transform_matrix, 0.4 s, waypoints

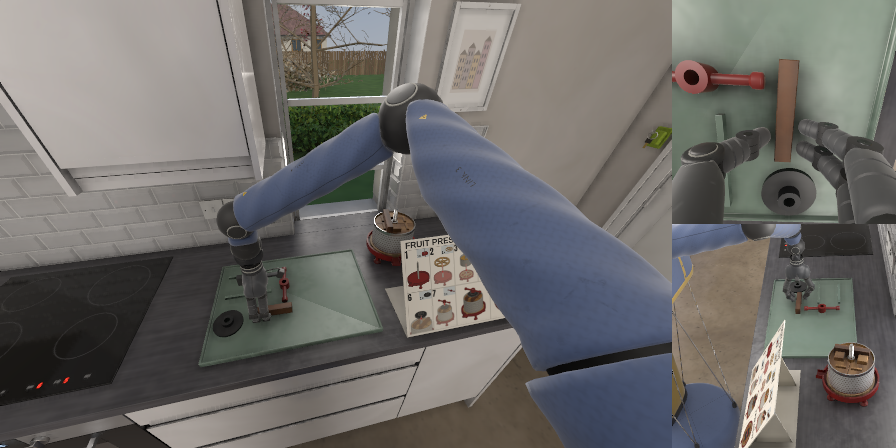R 631 228 949, -1 1 -100, -99 -16 1, 33, tips 0 -29 177, 15 27 178, -15 27 178. Base. Camera 146 -2 1626, 81 -1 -58, -1 -100 0
matrix: 0.164 -0.987 -0.007 0.631 -0.987 -0.164 0.007 0.228 -0.008 0.006 -1.000 0.949; gripper: 0.033; thumb: 0.000 -0.029 0.177; index: 0.015 0.027 0.178; middle: -0.015 0.027 0.178
base: 0.000 0.000 0.000

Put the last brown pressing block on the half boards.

matrix: 0.164 -0.987 -0.007 0.631 -0.987 -0.164 0.006 0.228 -0.007 0.006 -1.000 0.950; gripper: 0.015; thumb: 0.000 -0.018 0.177; index: 0.015 0.019 0.178; middle: -0.015 0.017 0.178
